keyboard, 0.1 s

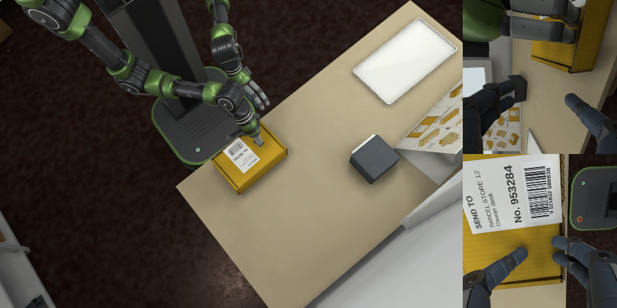R -133 1426 532, -2 100 3, -63 -3 77, 31, tips 0 -24 144, 12 23 147, -12 23 147. L -96 1371 626, 54 53 -65, -34 85 41, 65, tips 0 41 145, 12 -40 147, -12 -41 147. Base. Camera 2334, -13 94 31, 99 14 0

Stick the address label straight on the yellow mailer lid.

R> r2 z3
